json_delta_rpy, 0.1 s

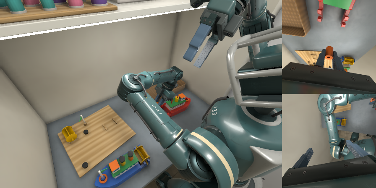R 196 159 543, -5 54 -84, 24 -81 -53, 110. L 400 69 136, 5 44 -90, -99 12 1, 23. Base. Camera 18 450 710, 60 -42 -68, -56 -83 2

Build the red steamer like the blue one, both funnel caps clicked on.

{"left": {"position": {"x": -0.3, "y": -27.4, "z": 5.2}, "rotation": {"roll": 0.1, "pitch": 0.2, "yaw": -3.9}, "grip": 0.15}}
